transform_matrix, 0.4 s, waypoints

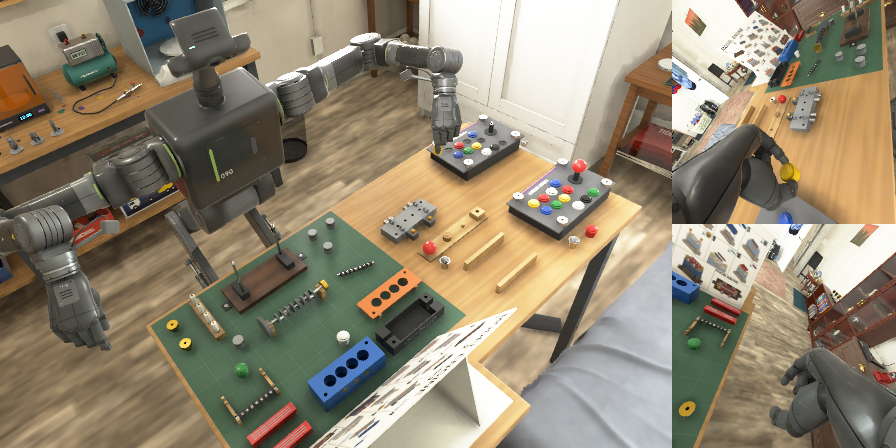R 369 -459 994, 0 0 -100, 96 -30 0, 19, tips 14 23 124, 15 71 126, 6 43 74, -10 41 66, -22 39 60. L 354 467 914, 1 -1 -100, -70 71 -1, 13, tips 15 -27 124, 15 -64 125, 7 -45 64, -10 -41 58, -22 -41 53. Base. Camera 1076 -389 1735, -59 40 -70, 64 77 -10
right matrix: 0.297 0.955 0.004 0.369 0.955 -0.297 0.002 -0.459 0.003 0.003 -1.000 0.994; gripper: 0.019; thumb: 0.014 0.023 0.124; index: 0.015 0.071 0.126; middle: 0.006 0.043 0.074; ring: -0.010 0.041 0.066; little: -0.022 0.039 0.060
left matrix: -0.712 -0.703 0.009 0.354 -0.703 0.711 -0.009 0.467 0.000 -0.012 -1.000 0.914; gripper: 0.013; thumb: 0.015 -0.027 0.124; index: 0.015 -0.064 0.125; middle: 0.007 -0.045 0.064; ring: -0.010 -0.041 0.058; little: -0.022 -0.041 0.053
base: 0.000 0.000 0.000

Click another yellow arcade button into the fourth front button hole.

right thumb: 0.015 0.024 0.124; index: 0.015 0.070 0.126; ring: -0.010 0.040 0.065; little: -0.021 0.040 0.059
left matrix: -0.711 -0.703 0.006 0.333 -0.703 0.711 -0.005 0.537 -0.001 -0.008 -1.000 0.895; gripper: 0.000; thumb: 0.015 -0.035 0.123; index: 0.016 -0.056 0.123; ring: -0.010 -0.042 0.058; little: -0.021 -0.040 0.053
